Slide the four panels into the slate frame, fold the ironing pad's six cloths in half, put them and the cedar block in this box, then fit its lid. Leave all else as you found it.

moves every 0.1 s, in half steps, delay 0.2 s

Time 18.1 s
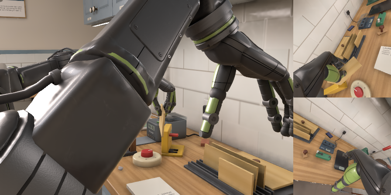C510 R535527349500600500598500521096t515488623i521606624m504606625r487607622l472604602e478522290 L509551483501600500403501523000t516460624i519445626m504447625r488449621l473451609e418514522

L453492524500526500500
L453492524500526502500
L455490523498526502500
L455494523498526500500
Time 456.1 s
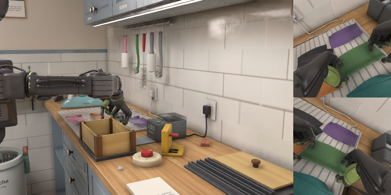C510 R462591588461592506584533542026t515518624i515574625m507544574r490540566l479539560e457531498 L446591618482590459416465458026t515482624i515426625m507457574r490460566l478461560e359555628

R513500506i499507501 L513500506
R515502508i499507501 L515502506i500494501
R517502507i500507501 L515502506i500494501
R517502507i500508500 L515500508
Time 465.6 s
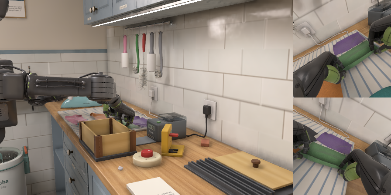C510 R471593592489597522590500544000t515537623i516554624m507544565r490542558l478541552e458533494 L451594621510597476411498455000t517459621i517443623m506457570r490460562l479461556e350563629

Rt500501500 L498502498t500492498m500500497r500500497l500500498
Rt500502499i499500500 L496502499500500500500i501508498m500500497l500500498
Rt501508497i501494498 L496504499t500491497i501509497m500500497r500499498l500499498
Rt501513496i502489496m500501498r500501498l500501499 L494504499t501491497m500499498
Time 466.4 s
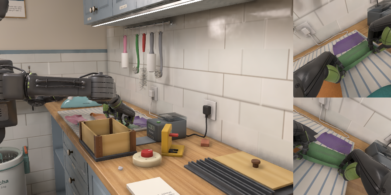C510 R471593592489597522590500544000t515539623i517553624m507544566r490542559l478541553e458533494 L451594620510597476410499455000t516458622i516443623m506455563r490459557l478459551e349563630

Rt502513495r500501498 Li501511496
Rm500501499 L496504499t501490496
hold
hold
R498498498 L498498500
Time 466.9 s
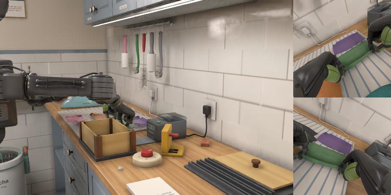C510 R471593592489597522590500544000t515539623i517553624m507545563r490543556l478542551e458533494 L451594620510597476410499455000t516458622i516443623m506455563r490457556l478458551e349563630

R498492498 L500492502
R498480498 L505482503
R497468496t501508498i501493498m500500499 L511470504
R497458496t500504499i500498499 L513460506
R497454496i500497499 L515454506502500500500
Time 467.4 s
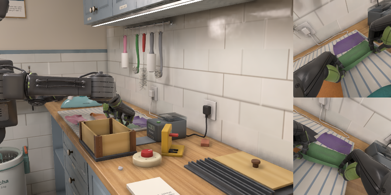C510 R471590591489597522590500544000t515539623i517554624m507545563r490543556l478542551e458531493 L452591621509597476411498455000t516458622i516443623m506455563r490457556l478458551e351561630

R500452498m500500501 L513452506
R504452499 L511452504
R506454499 L509452503
R506454499 L506452501
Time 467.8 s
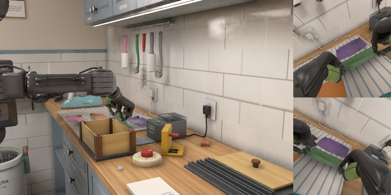C510 R471580591489597522590500544000t515539623i516554624m507545563r490543556l478542551e458526492 L455581623509597477411498455000t516458622i516443623m506455563r490457556l478458551e355556630

R504454497 L504452497
R501454494 L501452496
R498454490 L499452492
R496456490 L498452488
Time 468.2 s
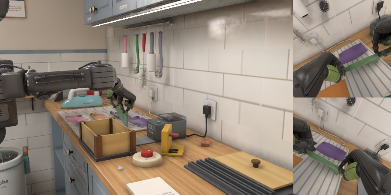C510 R472572591489597522590500544000t515539623i516555624m507545564r490543556l478542551e458521492 L456572623509597477411498455000t516458622i516443623m506455563r490457556l478458551e358552630

R496460488 L496458486
R496466490 L496464490
R497476492 L497474492
R497482494 L497482494
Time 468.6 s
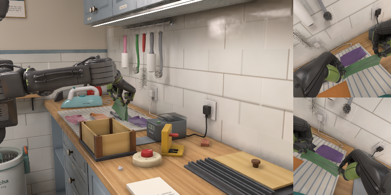C510 R472563589489597522590500544000t515539623i516555624m507545564r490543556l478542551e458517490 L456563621509597477410498455000t516458622i516443623m506455563r490457556l478458551e360548630

L497490496
hold
hold
hold
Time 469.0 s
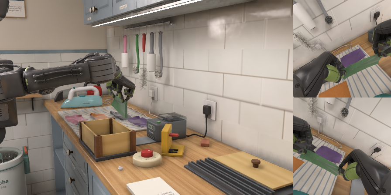C510 R472560588489597522590500544000t515539623i516555624m507545564r490543556l478542551e458516489 L456560620509597477410498455000t516458622i516443623m506455563r490457556l478458551e361546630

hold
hold
hold
hold
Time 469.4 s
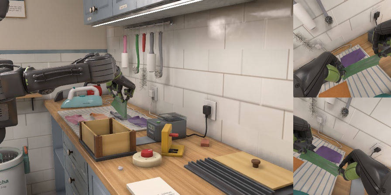C510 R472560588489597522590500544000t515539623i516555624m507545564r490543556l478542551e458516489 L456560620509597477410498455000t516458622i516443623m506455563r490457556l478458551e361546630

hold
hold
hold
hold
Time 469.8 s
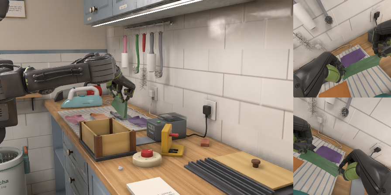C510 R472560588489597522590500544000t515539623i516555624m507545564r490543556l478542551e458516489 L456560620509597477410498455000t516458622i516443623m506455563r490457556l478458551e361546630

hold
hold
hold
hold
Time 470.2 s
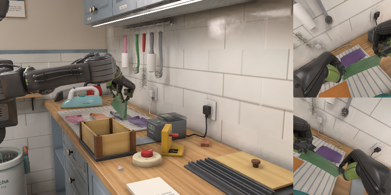C510 R472560588489597522590500544000t515539623i516555624m507545564r490543556l478542551e458516489 L456560620509597477410498455000t516458622i516443623m506455563r490457556l478458551e361546630

hold
hold
hold
hold
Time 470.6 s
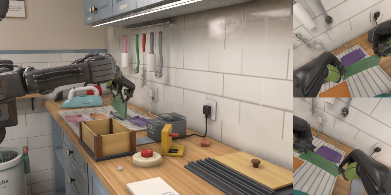C510 R472560588489597522590500544000t515539623i516555624m507545564r490543556l478542551e458516489 L456560620509597477410498455000t516458622i516443623m506455563r490457556l478458551e361546630

hold
hold
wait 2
R497492492 L497492492
R494484485 L496484485
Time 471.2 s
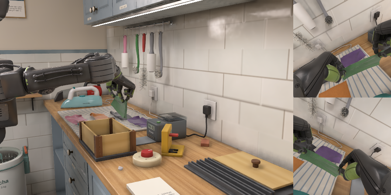C510 R472560588489597522590500544000t515539623i516555624m507545564r490543556l478542551e458516489 L456560620509597477410498455000t516458622i516443623m506455563r490457556l478458551e361546630

R492474473500500502500 L492474473
R490468465 L490468463e510484498
R489460455 L489460453e512478498
R486458448498500502500 L487458445
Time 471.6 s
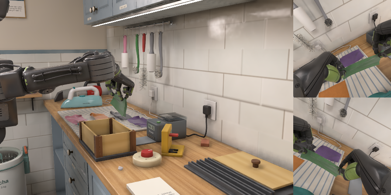C510 R470556584489597522590500544000t515539623i516555624m507545564r490543556l478542551e459514484 L455556615509597477411498455000t516458622i516443623m506455563r490457556l478458551e361545630

R485468442 L486466439
R484480438t501506498i501494498 L486480435
R485488433t501504499i501496499 L487490433
R485494431t501505499i501495499 L487494431
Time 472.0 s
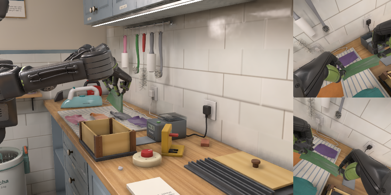C510 R467549569488597522590501544000t515539623i516554624m507545564r490543556l478542551e459512473 L452549600509597477411498455000t516458622i516443623m506455563r490457556l478458551e365542629

R485496430t501504499 L485496431
R485496430t501505499 L485496430498500502500
R485496430t501507498i501493498 L485498430
R485498431498500502500t501506498i500495498 L485496430
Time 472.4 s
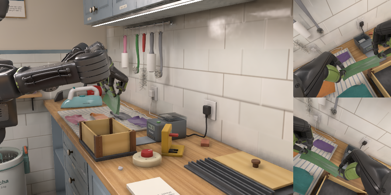C510 R464548554488597522590501544000t515539624i517554625m507545564r490543556l478542551e457513458 L449548585509597477411497455000t516458622i516443623m506455563r490457556l478458551e369542625

R485496431 L483496432
R483496432 L483496432e522484482
R483498432i501494498 L485498431e518464489
R483502434 L485500431e517454491
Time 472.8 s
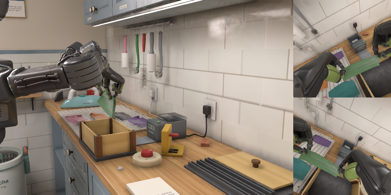C510 R461548539487597522590502544000t514539624i516554625m507545564r490543556l478542551e453515444 L446548570509597477411497455000t516458622i516443623m506455563r490457556l478458551e375541620

R483508434 L483508434e515456492
R484514438 L484516438498502500500e513460490
R485518446 L485518446e514466486
R487516456 L487516456e514482486
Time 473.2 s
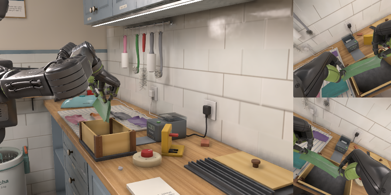C510 R458551524487597522590502544000t514539624i516554625m507545564r490543556l478542551e445519429 L443551555508597477410497456000t516458622i516443623m506455563r490457556l478458551e378531618

R491514467 L489514467
R493506479 L491506479
R494500491 L494500491
hold
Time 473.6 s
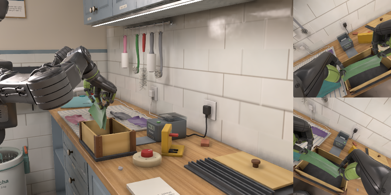C510 R457554518487597522590502544000t514539624i516554625m507545564r490543556l478542551e439523422 L442554549508597476410497456000t516458622i516443623m506455563r490457556l478458551e380529615

hold
hold
hold
hold
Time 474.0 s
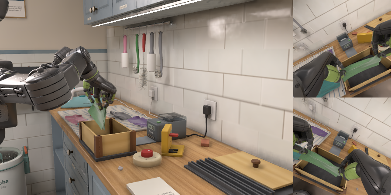C510 R457554518487597521590503544000t514539624i516554625m507545564r490543556l478542551e439523421 L442554549508597476410497456000t516458622i516443623m506455563r490457556l478458551e381529615

hold
hold
hold
hold
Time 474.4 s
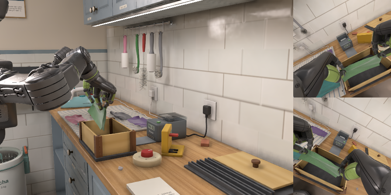C510 R457554518487597521590503544000t514539624i516554625m507545564r490543556l478542551e439523421 L442554549508597476410497456000t516458622i516443623m506455563r490457556l478458551e381529615

hold
L496498501
hold
hold
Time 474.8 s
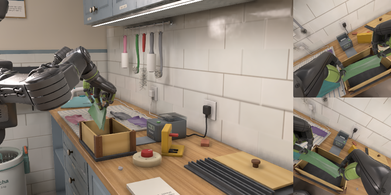C510 R457554518487597521590503544000t514539624i516554625m507545564r490543556l478542551e439523421 L442554549508597476410497456000t516458622i516443623m506455563r490457556l478458551e381529615

hold
hold
hold
hold
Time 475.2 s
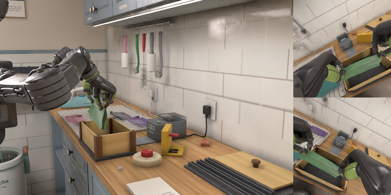C510 R457554518487597521590503544000t514539624i516554625m507545564r490543556l478542551e439523421 L442554549508597476410497456000t516458622i516443623m506455563r490457556l478458551e381529615

hold
hold
hold
hold
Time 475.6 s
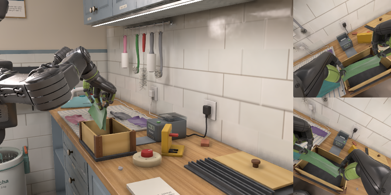C510 R457554518487597521590503544000t514539624i516554625m507545564r490543556l478542551e439523421 L442554549508597476410497456000t516458622i516443623m506455563r490457556l478458551e381529615

hold
hold
hold
hold
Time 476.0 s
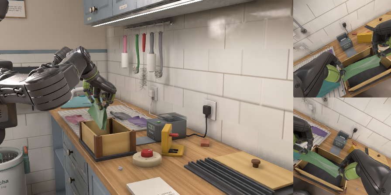C510 R457554518487597521590503544000t514539624i516554625m507545564r490543556l478542551e439523421 L442554549508597476410497456000t516458622i516443623m506455563r490457556l478458551e381529615

hold
hold
hold
hold
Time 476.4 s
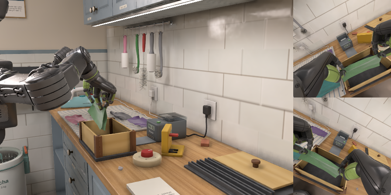C510 R457554518487597521590503544000t514539624i516554625m507545564r490543556l478542551e439523421 L442554549508597476410497456000t516458622i516443623m506455563r490457556l478458551e381529615

hold
hold
hold
hold
